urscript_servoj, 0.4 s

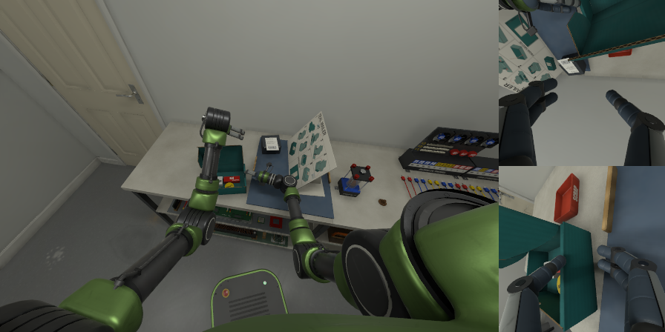R joints 10 6 78 93 -65 57, 641 -137 63, 67 47 -58, -9 -72 -69, 46, tips 0 -33 146, 12 31 147, -12 31 146. L joints -25 37 94 -23 -90 -97, 703 -66 325, 40 -50 -77, 64 75 -16, 72, tips 0 45 146, 12 -44 147, -12 -44 146. Torso joints 644. Base. Head -12 52. Camera 105 -16 843, 60 -13 -79, -21 -98 0
servoj([0.1732, 0.0974, 1.3691, 1.6186, -1.1387, 0.9963]) # right
rq_move(161) # right
set_thumb([0.000, -0.033, 0.146]) # right
set_index([0.012, 0.031, 0.147]) # right
set_middle([-0.012, 0.031, 0.146]) # right
servoj([-0.4379, 0.6477, 1.6447, -0.4081, -1.5706, -1.6859]) # left
rq_move(109) # left
set_thumb([0.000, 0.045, 0.146]) # left
set_index([0.012, -0.044, 0.147]) # left
set_middle([-0.012, -0.044, 0.146]) # left
set_torso([0.644])
set_base([0.000, 0.000, 0.0000])
set_head([-0.2085, 0.9061])

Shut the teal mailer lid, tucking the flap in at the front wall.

servoj([0.1683, 0.0961, 1.3618, 1.5959, -1.1280, 1.0006]) # right
rq_move(191) # right
set_thumb([0.000, -0.018, 0.142]) # right
servoj([-0.3729, 0.9105, 1.1691, -0.3988, -1.5318, -2.1915]) # left
set_thumb([0.000, 0.045, 0.145]) # left
set_middle([-0.012, -0.043, 0.146]) # left
set_base([0.000, 0.000, 0.0003])
set_head([-0.2060, 0.9070])
